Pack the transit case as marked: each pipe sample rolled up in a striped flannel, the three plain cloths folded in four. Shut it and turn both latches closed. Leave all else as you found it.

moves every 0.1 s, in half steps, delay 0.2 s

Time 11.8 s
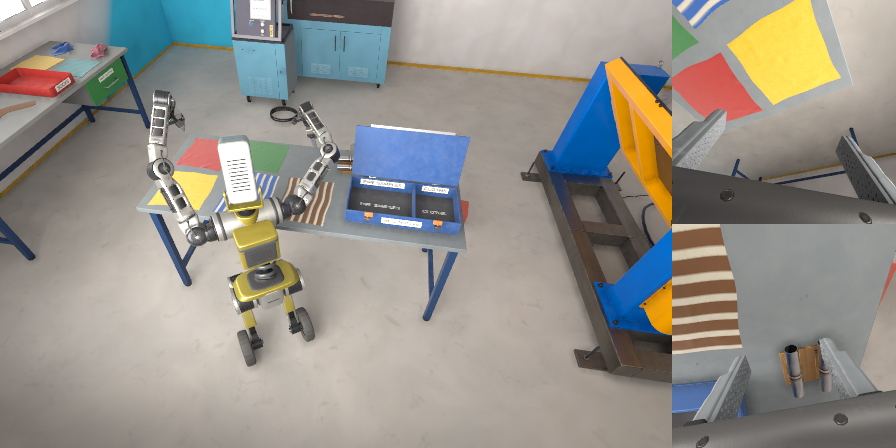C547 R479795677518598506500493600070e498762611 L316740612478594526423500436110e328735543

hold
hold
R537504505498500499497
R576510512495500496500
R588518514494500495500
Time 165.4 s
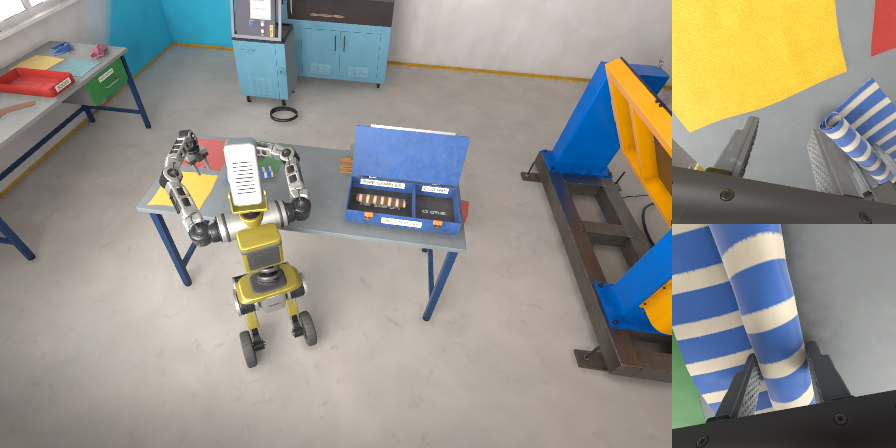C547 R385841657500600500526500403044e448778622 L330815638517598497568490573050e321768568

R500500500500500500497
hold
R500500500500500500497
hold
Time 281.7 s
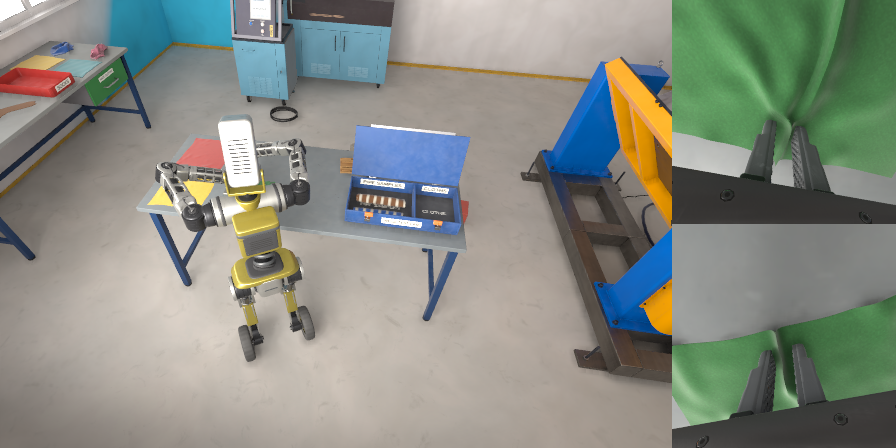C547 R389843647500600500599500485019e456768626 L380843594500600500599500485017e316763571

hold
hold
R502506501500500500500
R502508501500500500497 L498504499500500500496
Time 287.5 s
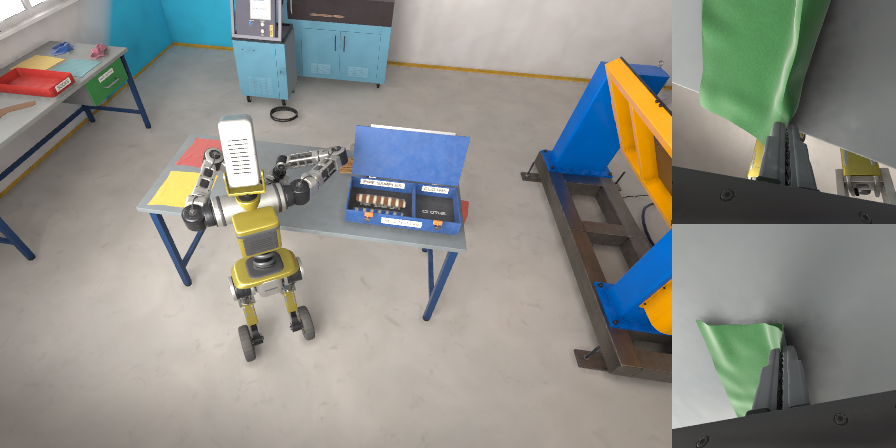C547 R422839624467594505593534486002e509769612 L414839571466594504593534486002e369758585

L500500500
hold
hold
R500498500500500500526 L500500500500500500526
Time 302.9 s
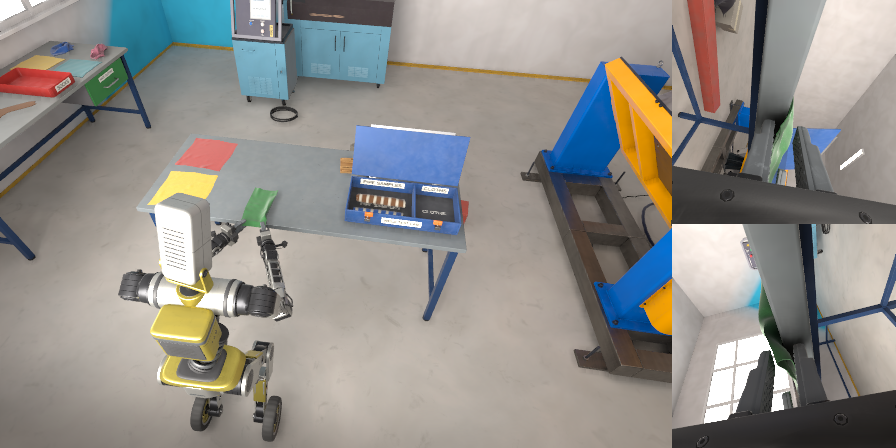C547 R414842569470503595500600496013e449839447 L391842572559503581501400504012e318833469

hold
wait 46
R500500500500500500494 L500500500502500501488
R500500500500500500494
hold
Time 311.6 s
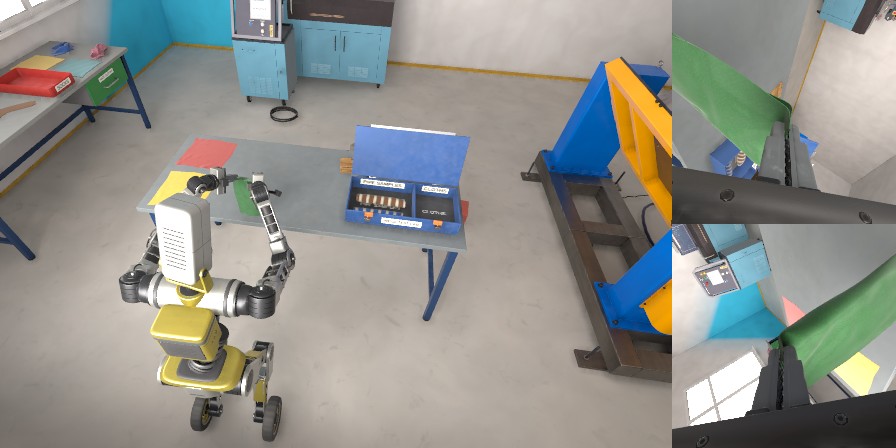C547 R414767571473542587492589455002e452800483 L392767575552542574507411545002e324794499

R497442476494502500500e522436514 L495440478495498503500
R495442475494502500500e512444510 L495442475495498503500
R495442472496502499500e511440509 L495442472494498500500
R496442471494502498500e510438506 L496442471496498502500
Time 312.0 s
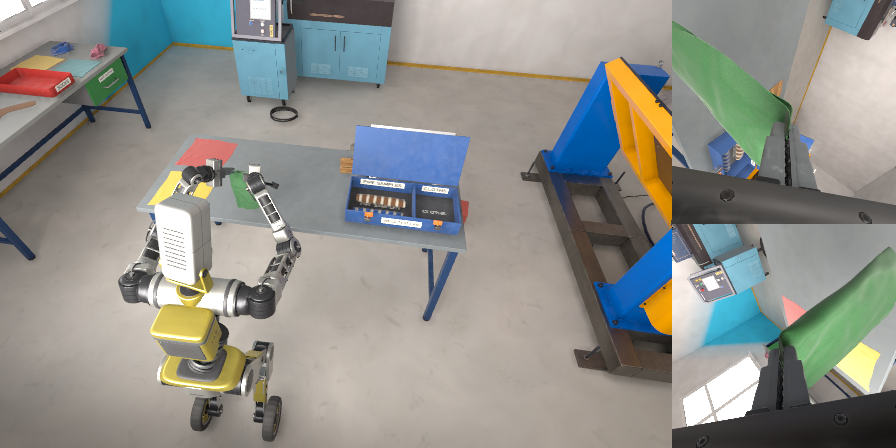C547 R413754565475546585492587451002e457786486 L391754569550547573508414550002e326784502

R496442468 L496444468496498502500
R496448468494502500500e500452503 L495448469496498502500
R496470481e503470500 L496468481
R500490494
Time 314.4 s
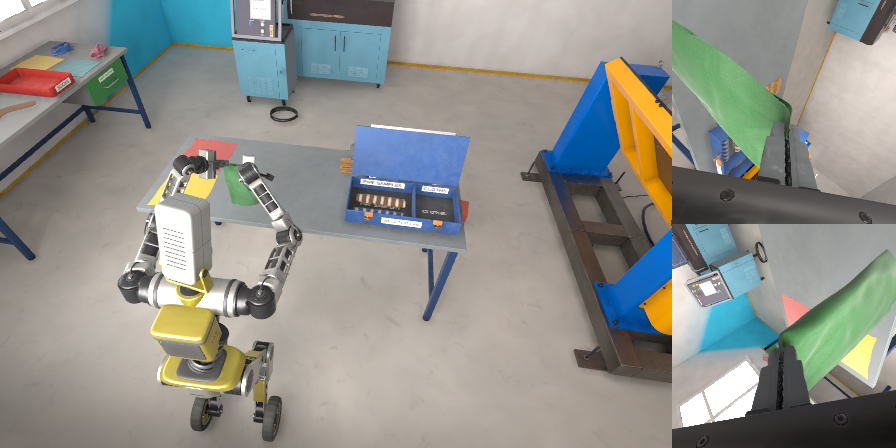C547 R412741558477550584491584447002e459772487 L390740562548549572508415552002e328774503

hold
B501500497
B502500492
B502500485
B503500478
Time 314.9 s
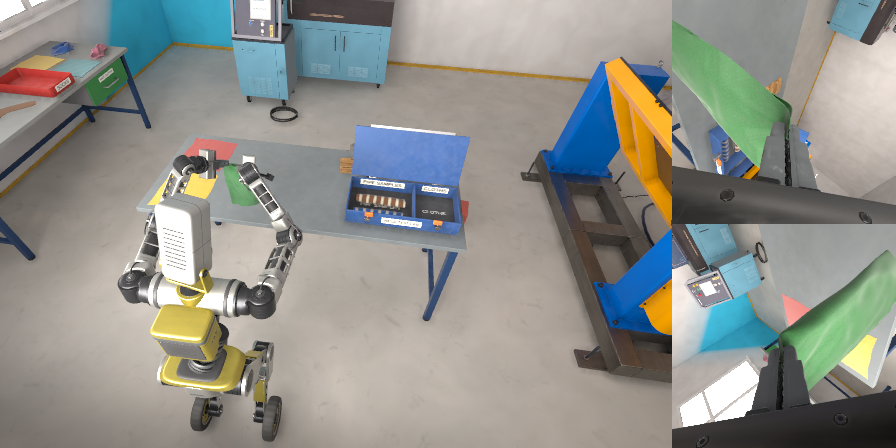C547 R413741558477550584491584447002e460772487 L391740562549549572509415552002e329774504

R503500500 B504500471
B505500464
L503500500 B506500458
B507500452
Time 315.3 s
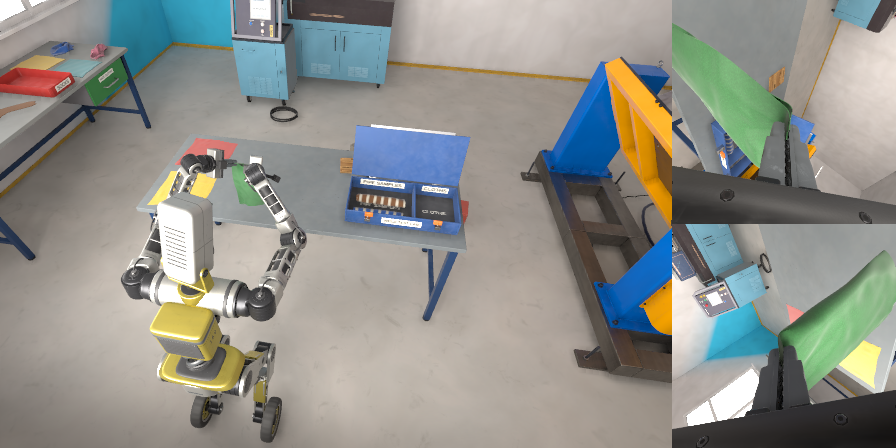C547 R424741557484550585487584448002e466772482 L402740563554549568513415552002e338774510

B507499447
R501500498 B508499442
B509499437
B510500433
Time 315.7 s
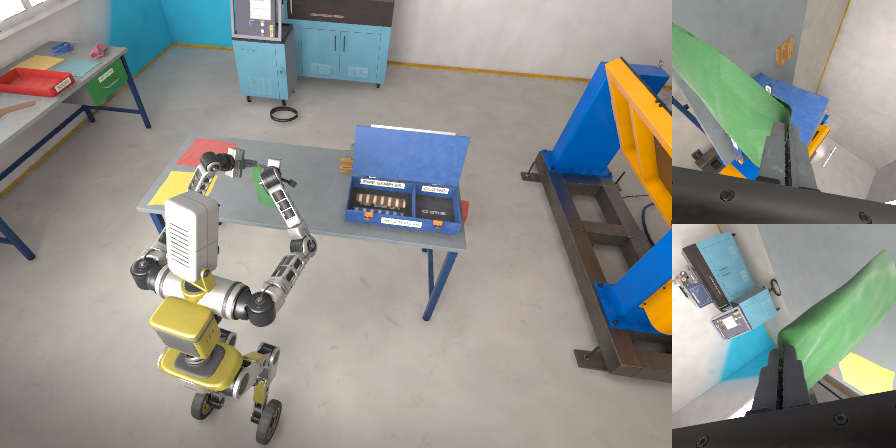C547 R447741552497550587479584451002e478772471 L427740561564550559520415549002e356773520

R502500501 L502500501 B510500429
L501500498 B510499425
R501500498 B511499423
R501500498500502500500 L501500498 B511499421
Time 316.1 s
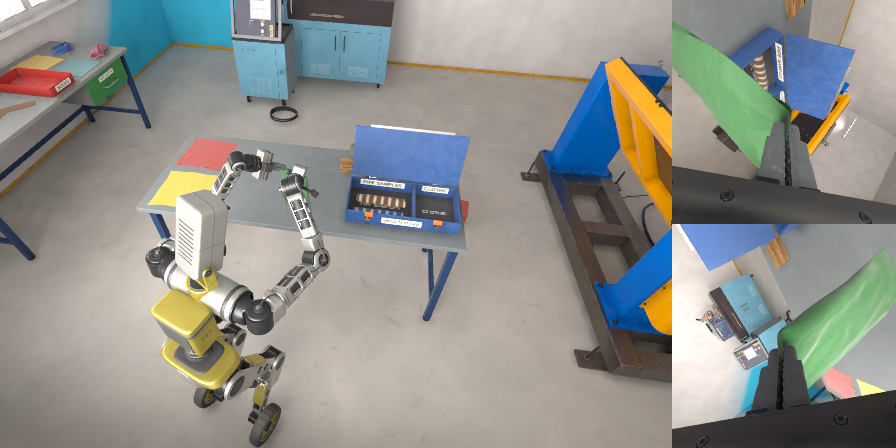C547 R477741540515550585469584456002e490772453 L459740553575550544530415544002e382773528

R500500500 B511499419
B511499418
B512499417
B512499417
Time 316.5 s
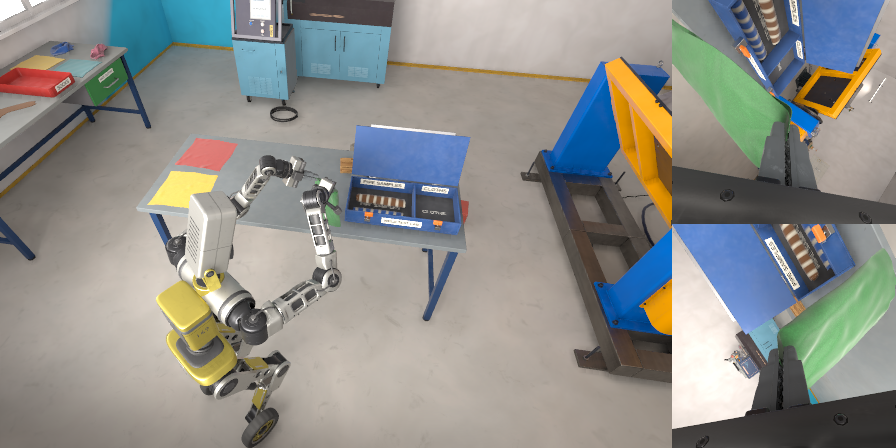C547 R508741517536550579459584465002e499772431 L493740535583550524540415535002e412773529

B512499418
B511499420
B511500422
B510500424
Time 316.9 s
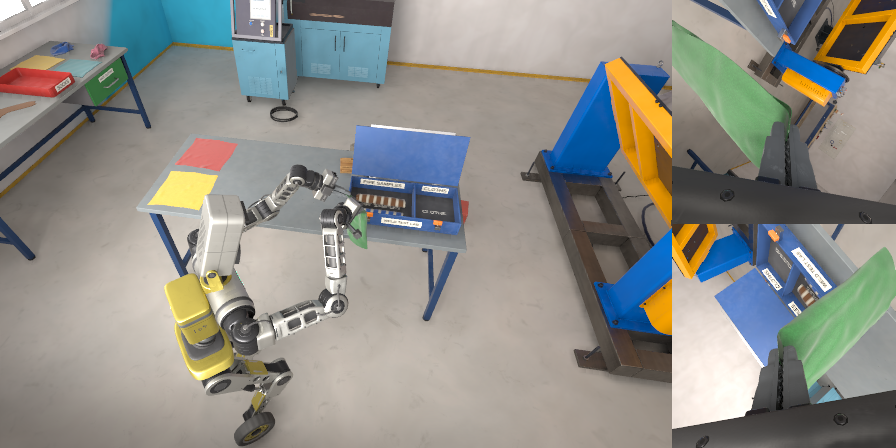C547 R532741488555550567452584477002e502772406 L523740508587550502548415524002e443773524

B510499427
B510499431
R500500500 B509499435
B508500439
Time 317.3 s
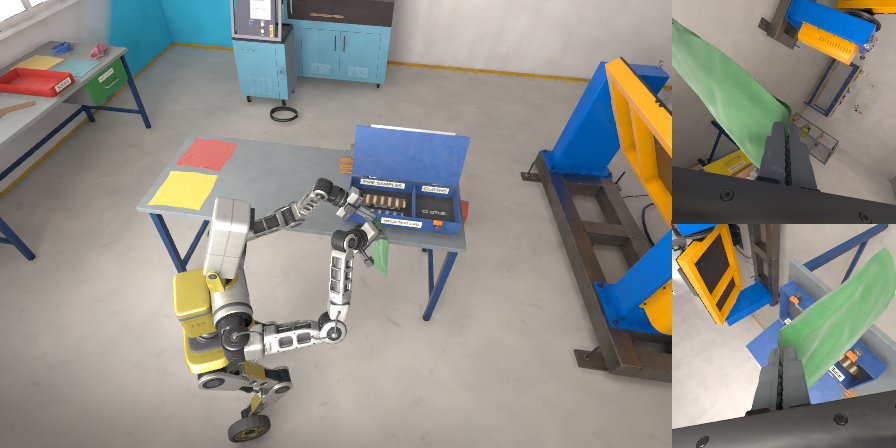C547 R547741456569550552448584489002e499772384 L543740478585550482552415512002e468773512

B508500444
L499500502 B508500449
B507500455
R499500502 B505500461
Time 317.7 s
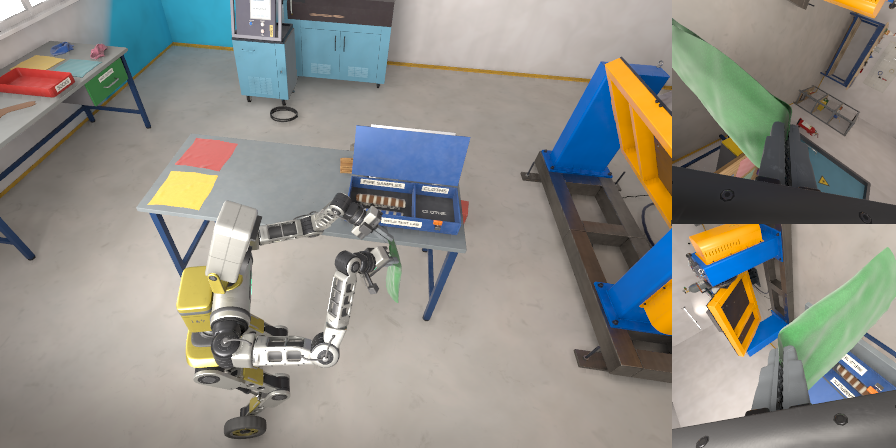C547 R554741429577550539446584498002e494772368 L554740452580550467553415502002e486773499

B504499468
B504499474
R502500501 L500500503 B503500481
B502500487
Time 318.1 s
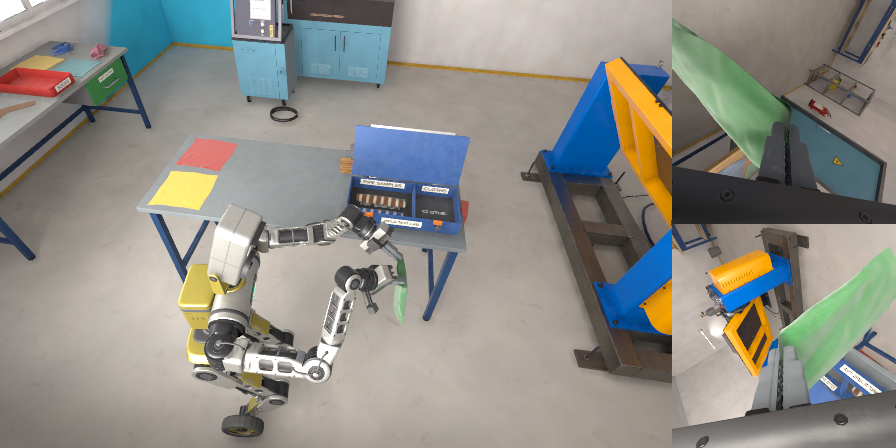C547 R555741412581550530447584504002e489772359 L558740435576550458553415496002e495773490

hold
R500500500 B502500499
B507500500
R502500501500498500500 B514500500
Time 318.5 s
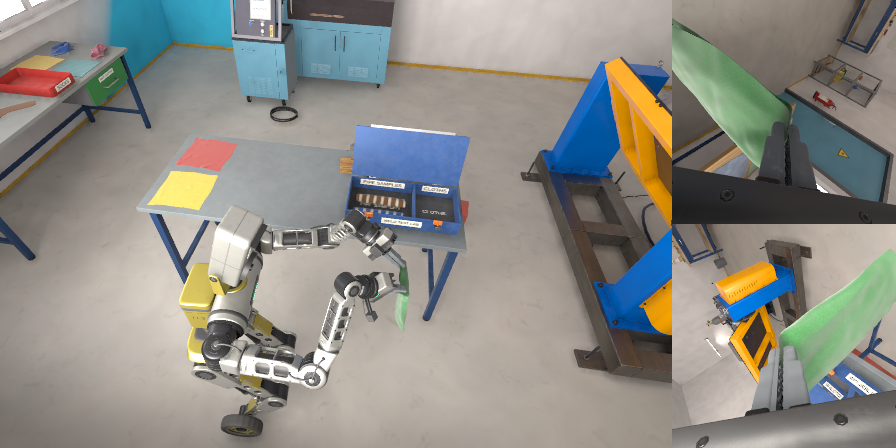C547 R556741408582550527447584506002e488772357 L559740430575550456553415495002e497774488

R503502500 L503502500 B521500500
B528500500
B533500500
B539500499
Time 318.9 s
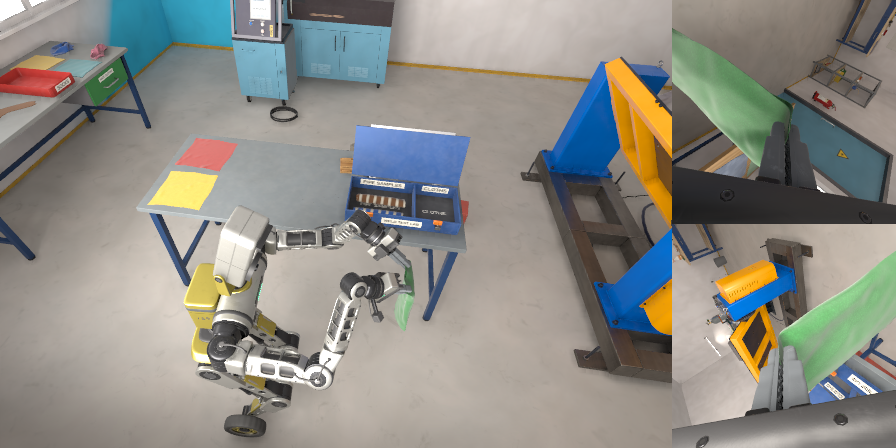C547 R563741407582550528447584506002e497772357 L565740430575549456553415495002e506774488

B544500499
B549500500
B553500500
B557500500
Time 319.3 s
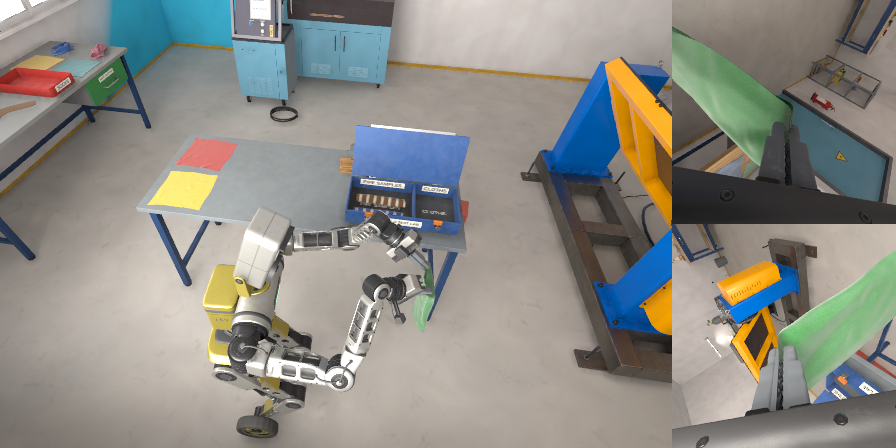C547 R581741406582550528447584506002e516772355 L584740428575550456553415495002e525774486

B561500500
B564500499
B566500499
B569500500
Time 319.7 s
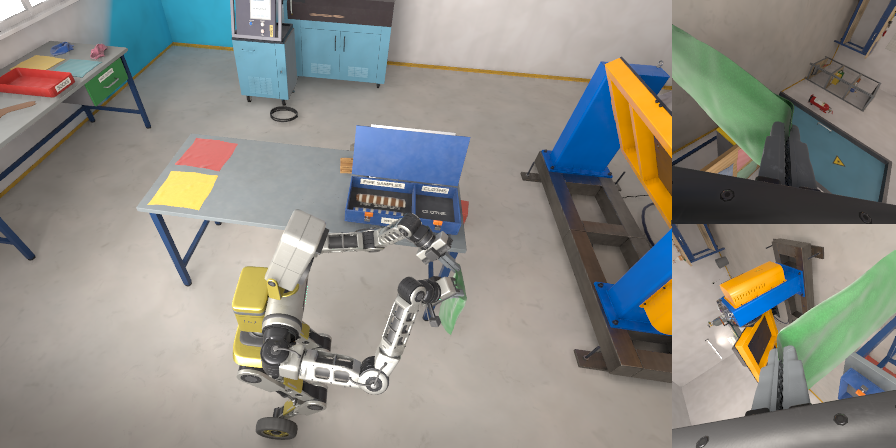C547 R607741404582550528447584506002e543772353 L610740426575549456553415495002e552773484

B570500500
B571500499
B572500499
B572500500
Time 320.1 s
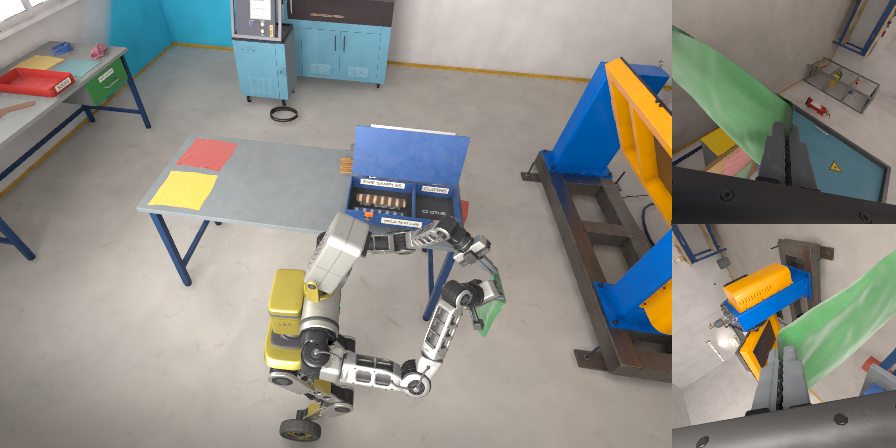C547 R638741401582550528447584506002e574772351 L640741424575550456553415494002e583773482

B570500500
B568500500
B567500499
B565500499
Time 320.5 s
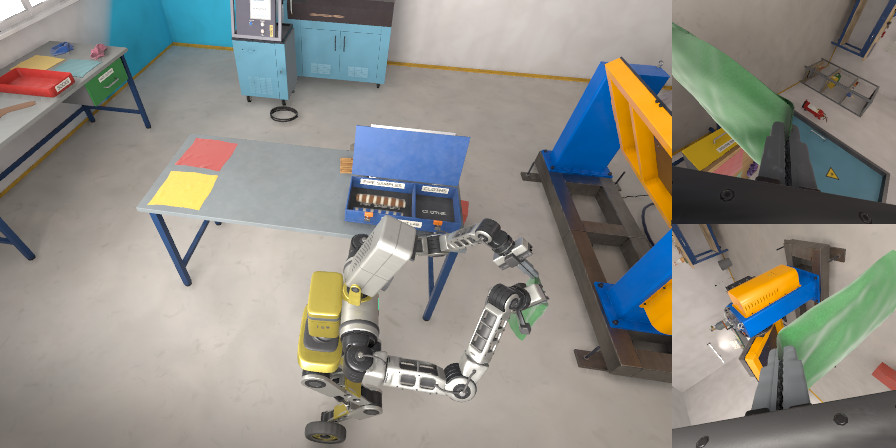C547 R669741399582550527447584506002e605772348 L672741421575550455553415494002e614773479

B562500500
B558500500
B553500500
B549500500
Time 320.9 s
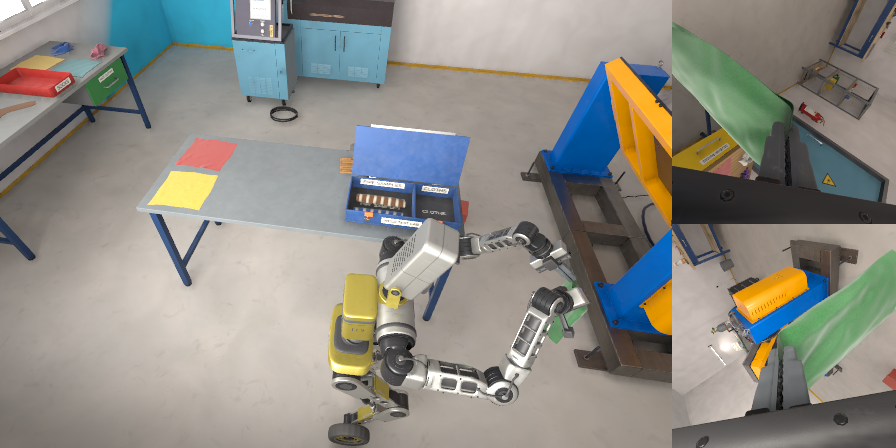C547 R698741397582550527447584506002e633772346 L700741419574550455553415494002e642773477

B544500500
B539500499
B534500499
B528500500
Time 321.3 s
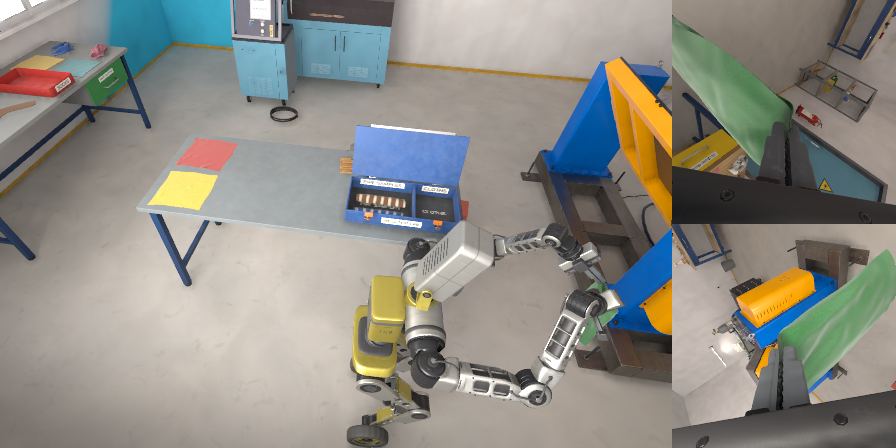C547 R719741395582550527447584506002e652772345 L722741417574550455553415494002e662773476

B521500500
B515500500
B509500500
B503500501
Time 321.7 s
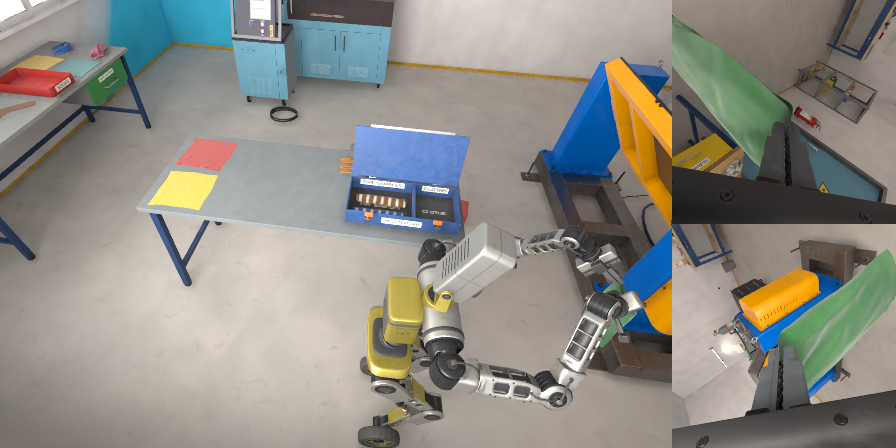C547 R730741394582550527447584506002e662772344 L733741416574550455553415494002e672773475

B501500505
B502500511
B504500519
B505500526
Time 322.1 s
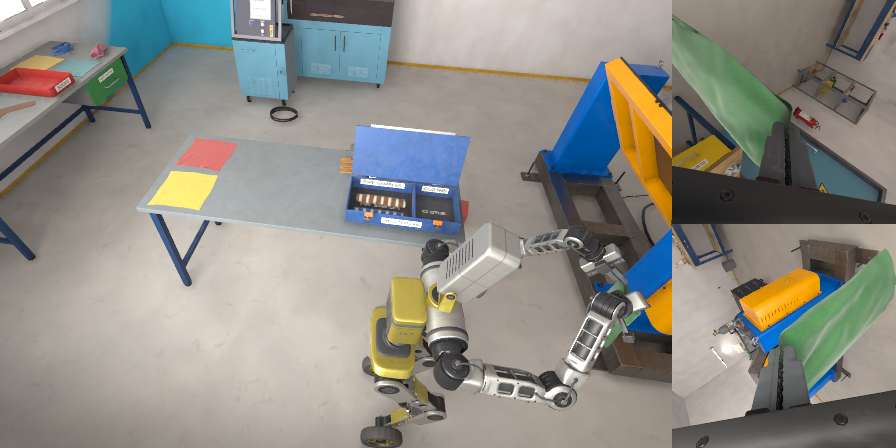C547 R731740395582550528447585505002e665772345 L734740418575549456553415495002e672773476

L500500503 B506500533
R500500503 B507500540
L500500503 B509501547
B510501552
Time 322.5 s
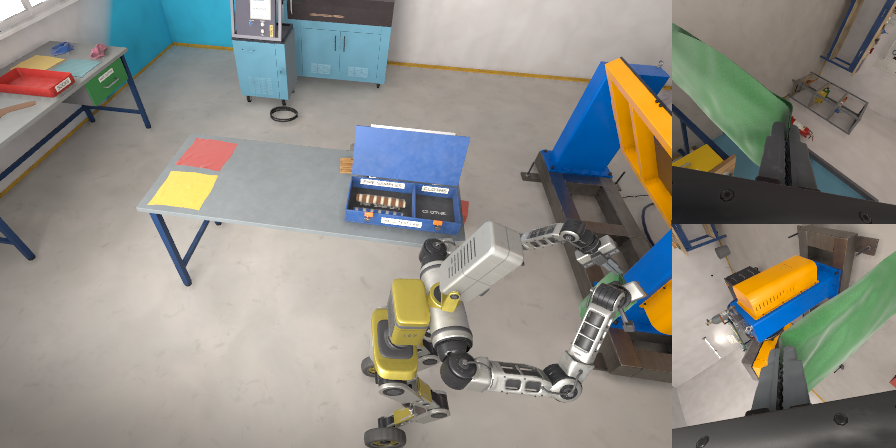C547 R735741408579550535446584501002e674772353 L736740431579549463553415499002e668774485

B511501557
B511500562
L499500502 B512500567
R499500502 L499500502500498500500 B513501571
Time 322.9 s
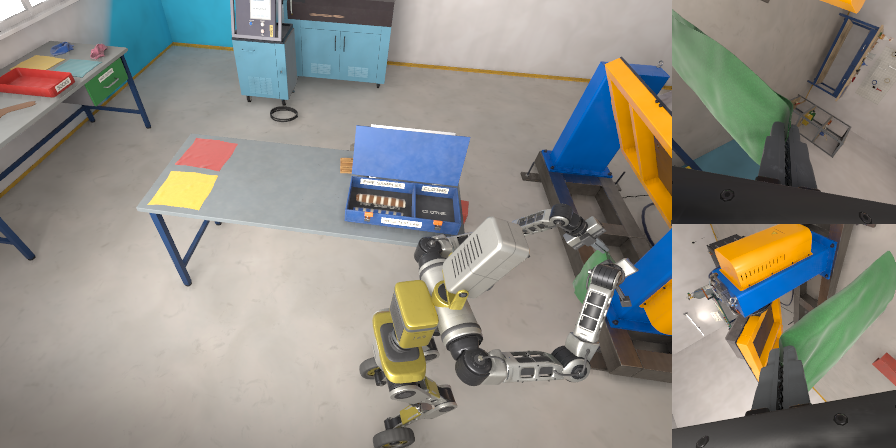C547 R738741434572550548447584492002e687772371 L735740457584550476553415508002e659774499

B513501574
B514501577
B514501580
B515501581
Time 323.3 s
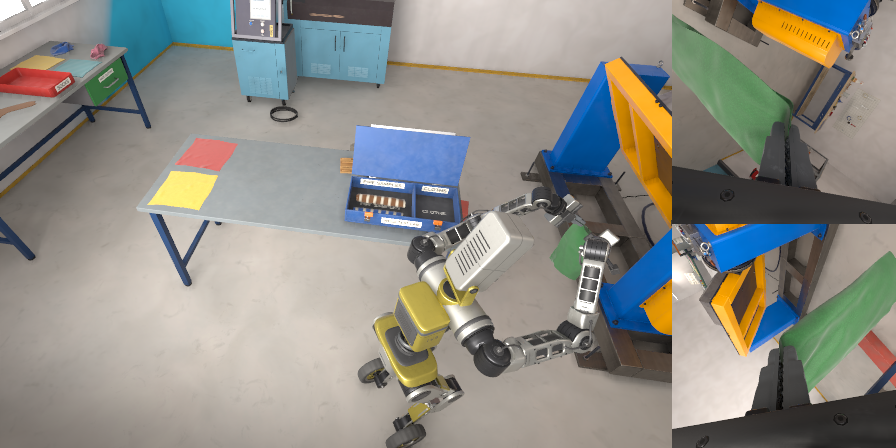C547 R736741469560550563450584480002e700772396 L727741490587550496549415520002e644774515

B515501582
B515501582
L499500502 B515502582
L499500502 B514502581
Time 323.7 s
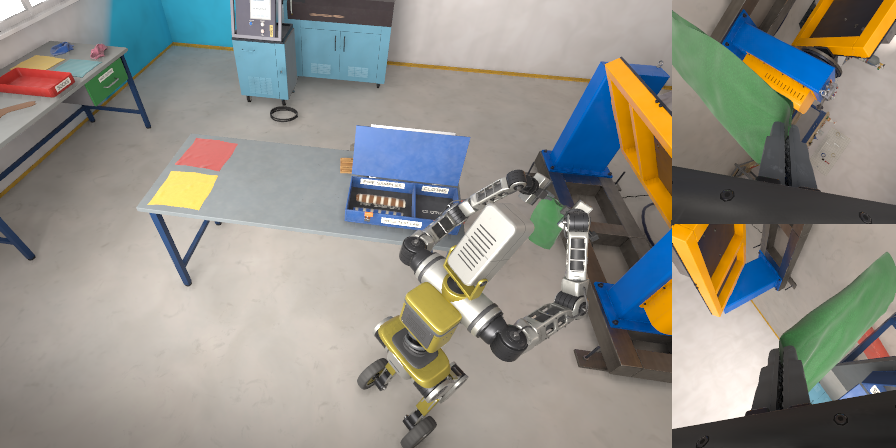C547 R724741506542550576457584469002e708772427 L710740524585550518543415532002e623774527

B514501579
B514500576
B513501573
B513501570
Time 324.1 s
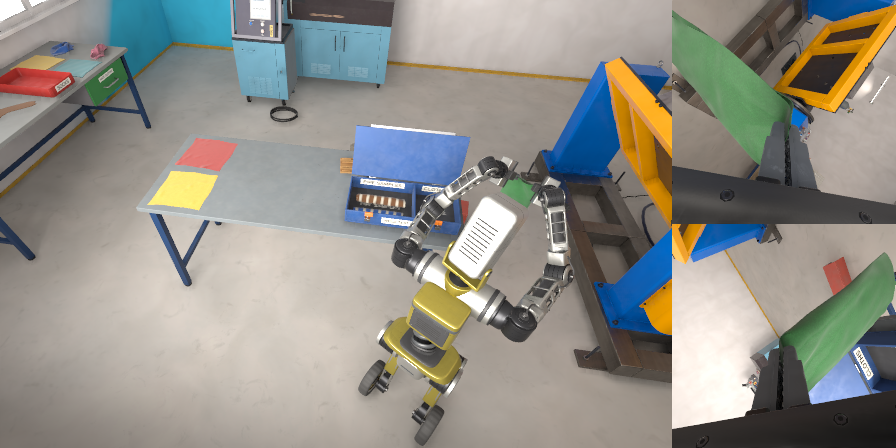C547 R703741538522550584466584459002e707772457 L685740553578549538533415541002e600774534

B512501566
L501500498 B511500561
B510500556
R501498498 B509501551
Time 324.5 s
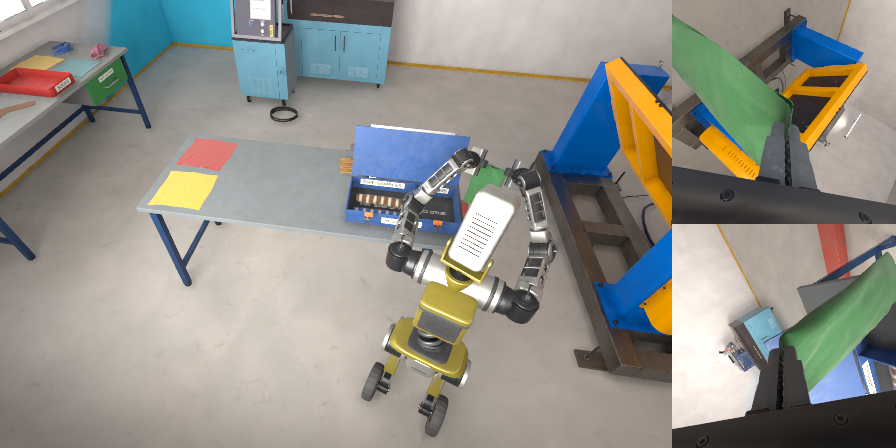C547 R679741561504550587475584452002e701772482 L659741572568550554524415547002e581774536

L502500501 B508501545
B507500538
B506500531
R504500498 B504500524
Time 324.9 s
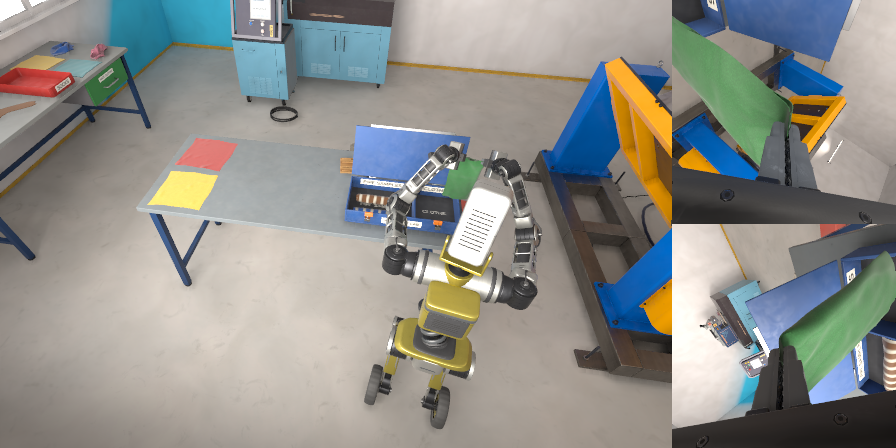C547 R660741574491550586483584449002e694772498 L638741582559550564517415551002e567774534

R501500498 L501500498 B503500517
R503500497 B502500510
L503500500
hold
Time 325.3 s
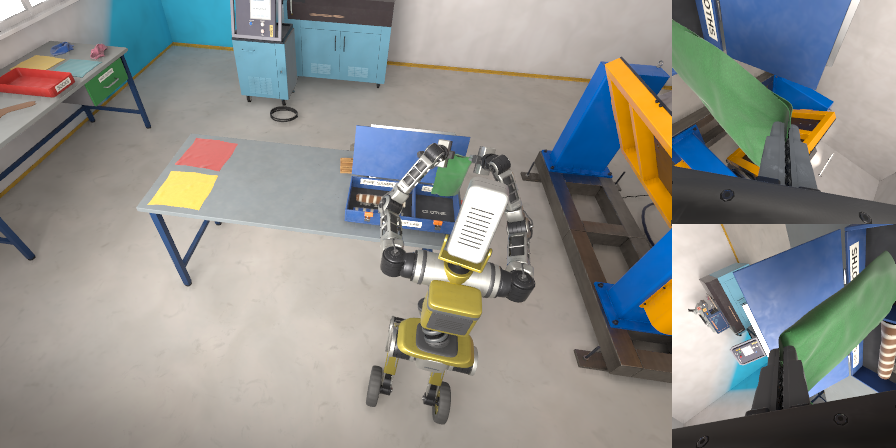C547 R651741579485550585486584448002e690772504 L629740585555549567513415551002e562774533

R500500500
hold
hold
hold
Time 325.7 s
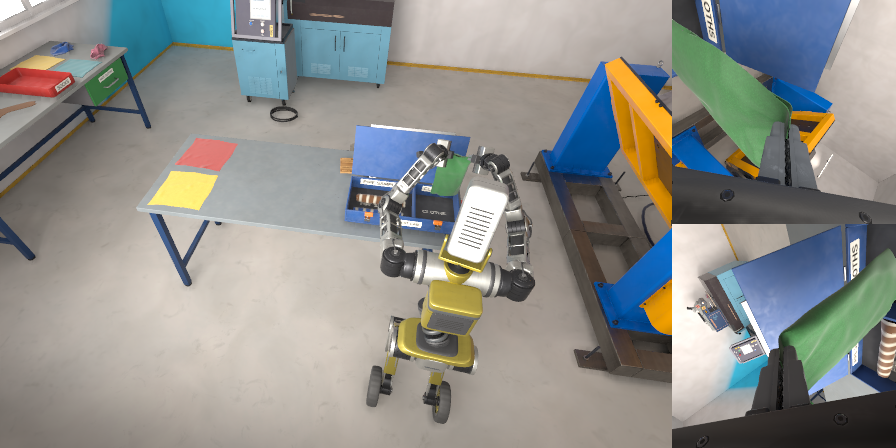C547 R651741579485550585486584448002e691772504 L629740585555550568513415551002e562773533

hold
hold
hold
R491518492497498500500 L491518489497498500500
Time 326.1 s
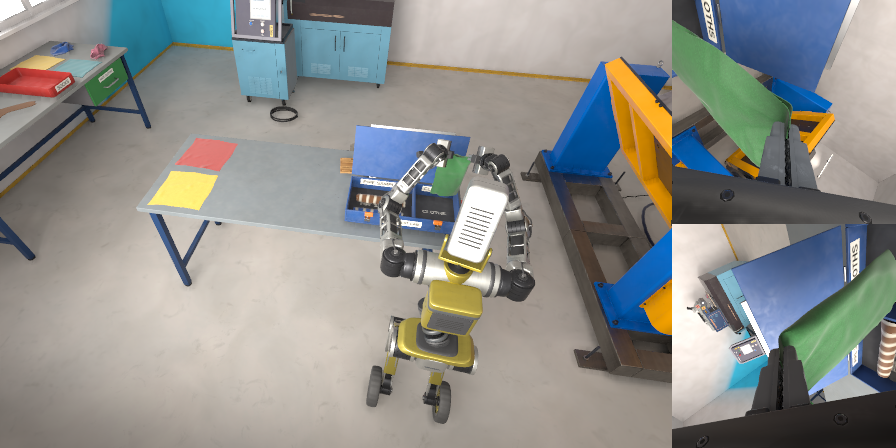C547 R651741579485550585486584448002e691772504 L629740585555550568513415551002e562773533

R482536487494496500500 L481534482496494502500
R480542486494496500500 L478540479493492502500
R482542487493494499500 L481542479493494502500
R485544490493494499500 L484542484493494502500e476522498
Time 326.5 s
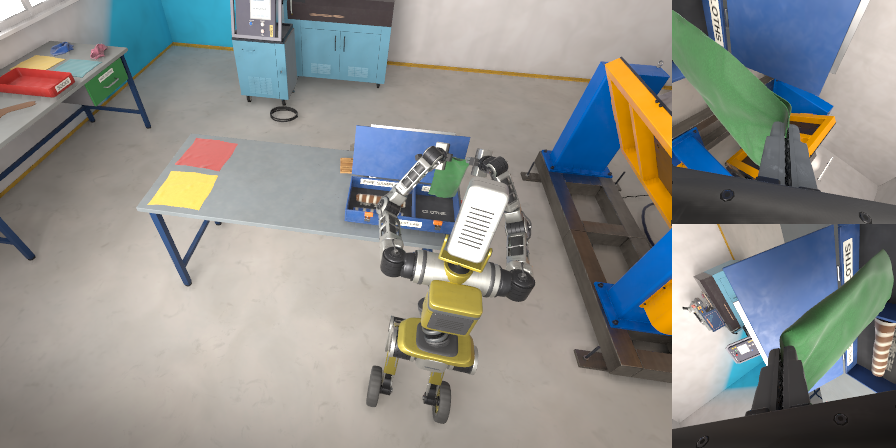C547 R648746577483552584487583446002e691776504 L626745583552551568512416553002e559778533

R486544491494494500500 L486542488493494502500e470512498
R491544492493496502500 L488544490493494502500e471516497
R494544495492496501500 L492544491493494502500e483522496
R496546499493498499500 L495544496492496504500e495522496
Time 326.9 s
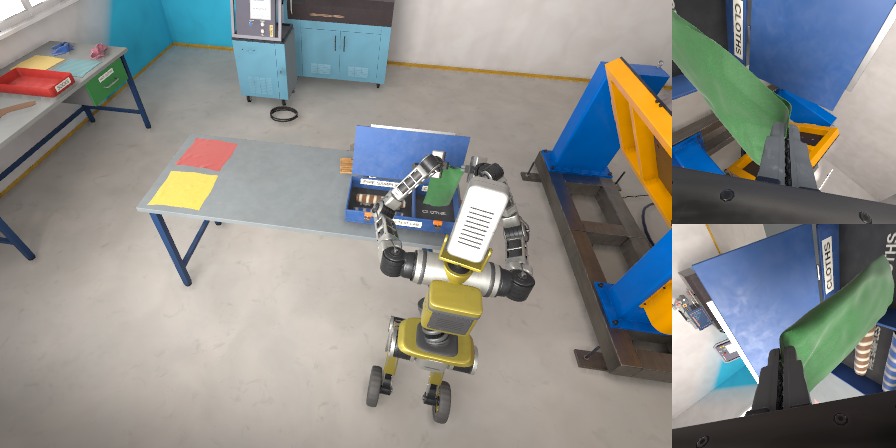C547 R645755575480555581489581442002e691783503 L623755579548555568511419558002e554783532

R498546499493500499500 L498546499492496504500
R500544500492500501500 L500548500492498504500
R500546500490500499500 L500546500492498504500
R502544504493502499500 L500544503493498502500
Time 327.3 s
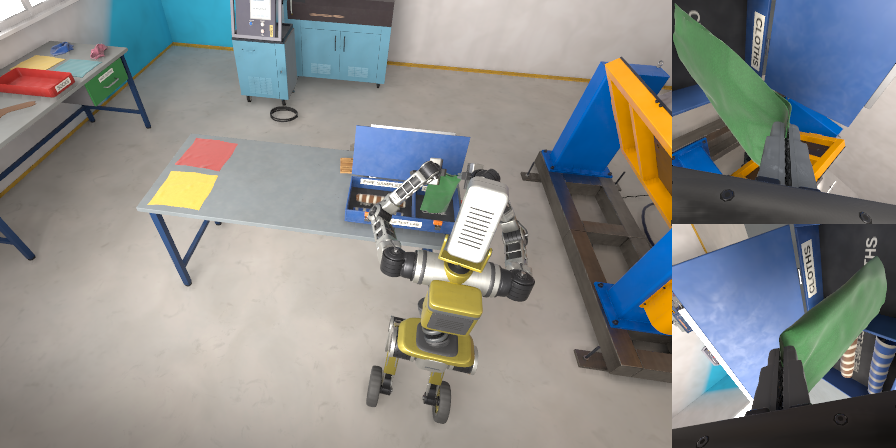C547 R644765575479560577489577437002e692788502 L622765578545560566510423563002e552788531

R504542508494502500500 L501542508494500500500
R503538518494500500500 L501540517494500500500
R504536527494500500500 L502538525496500502500
R504534529494500500500 L504536529496500502500
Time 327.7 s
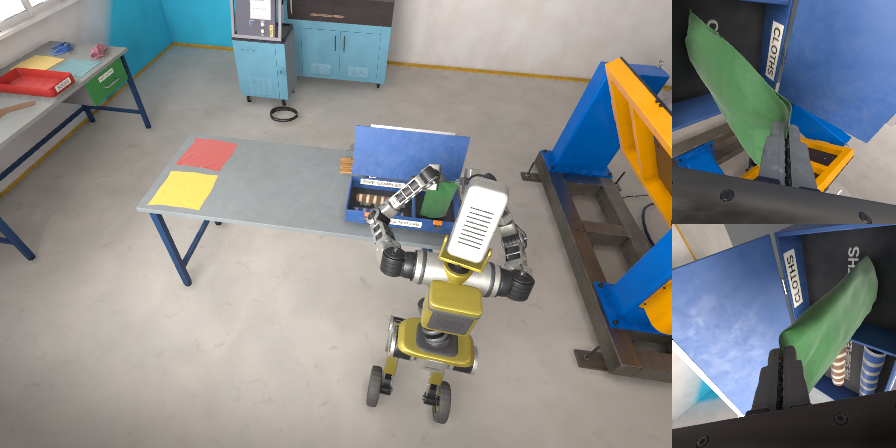C547 R645775576479564574489574433002e692792501 L622774580544564563511426567002e551793530

R505534528 L505534531496498502500
R505534528497500500500 L507534529496498502500
R507532529496500499500 L504532529496500502500
R505530531496502499500 L503530531496500502500
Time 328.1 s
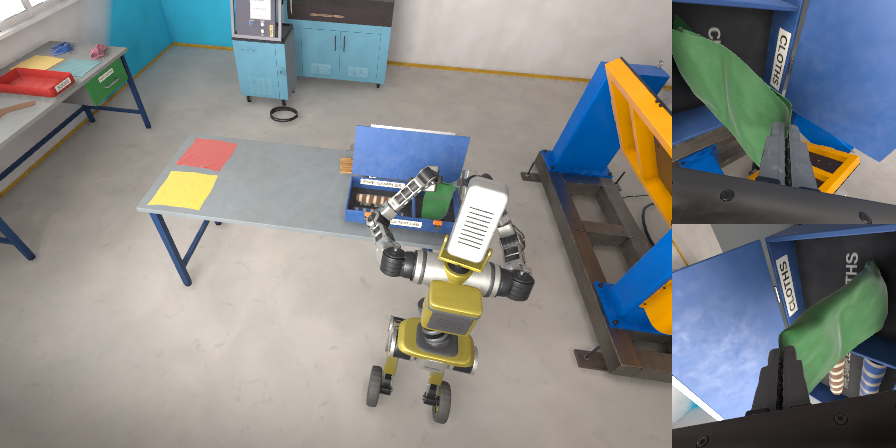C547 R646783582479567572489571431002e691794501 L623782586543566561511429569002e552795529

R504530532497502500500 L505530531
R505530531497500500500 L505530531497498500500
R505530531496500499500 L504530532496498502500
R505528531496502499500 L504530532496500502500
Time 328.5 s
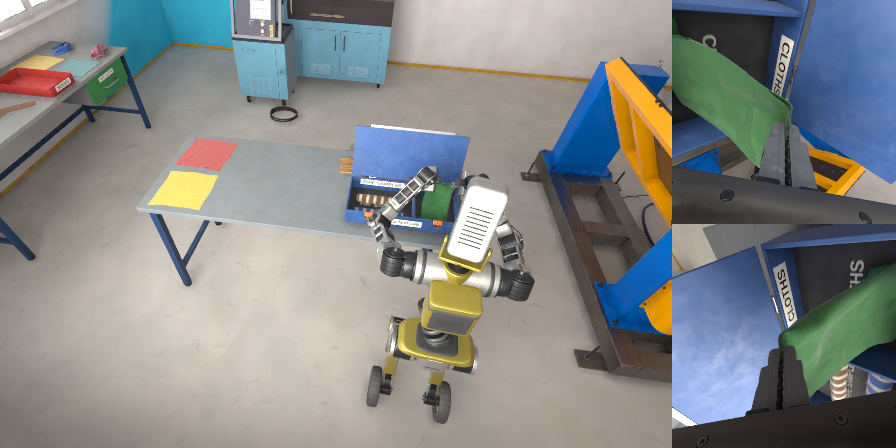C547 R647790589480569570488569429002e689794502 L625789593542569560512431571002e554796529

R505528531497502500500 L506530534497500500500
R507530532496500502500 L507530532497498500500
R507532532494500500500 L505530531496498502500
R505530531496502499500 L504530532496498502500
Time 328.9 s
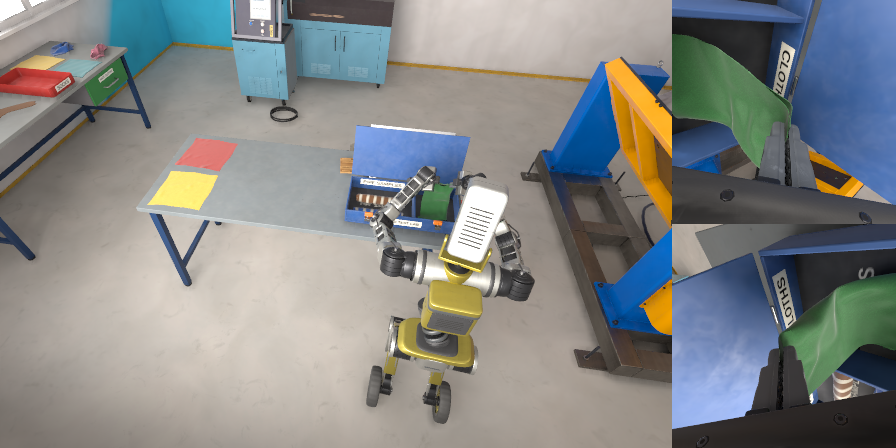C547 R648796596480571568488567427002e685793503 L626796600541571558512433573002e557796529

R505528531496502499500 L504530532496500502500
R504528532496500499500 L504530532496500502500
R506530534496500499500 L504530532496498502500
R507528532496502499500 L505528531496498502500
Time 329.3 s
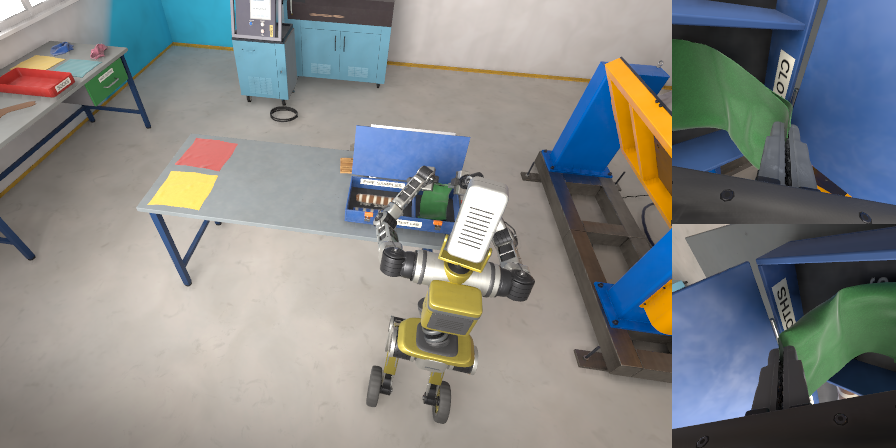C547 R649803604480573565488564424002e681790505 L627803608540573555513436576002e561794530

R505526528 L505526528496498502500
R503516518497500500500 L503516518
L500504506
L498500499500500500500
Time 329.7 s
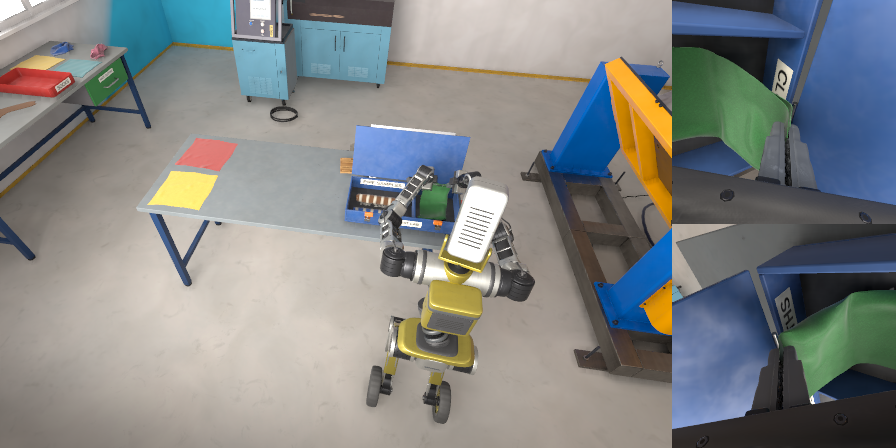C547 R650809610481575563487562422002e674784507 L628809614538575553513439578002e566791530

hold
hold
hold
L499498502
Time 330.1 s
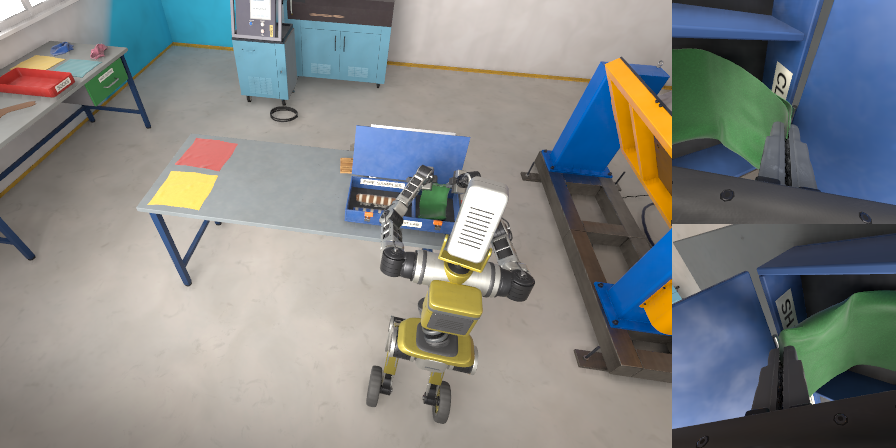C547 R650809611480576562487561422002e674784507 L628809614538575553513438578002e566791530

hold
hold
hold
R498510487497502500500 L495510488496500502500
R495520475493504499500 L492522475492500504500
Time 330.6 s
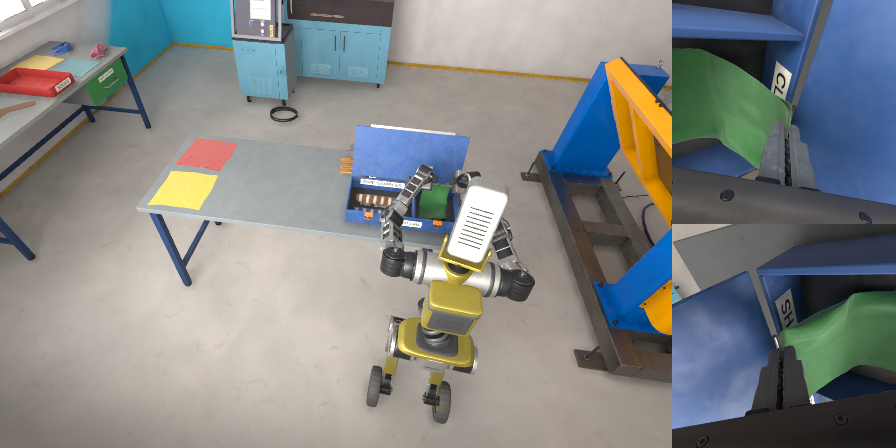C547 R650809611480576562487561422002e674784507 L628809614538575553513438578002e566791530

R493526471491504498500 L490526471492498504500
R493526471491502498500 L493526471492498504500
R496526471490500499500 L493526471489498504500
R496526471489500501500 L493526471489500504500
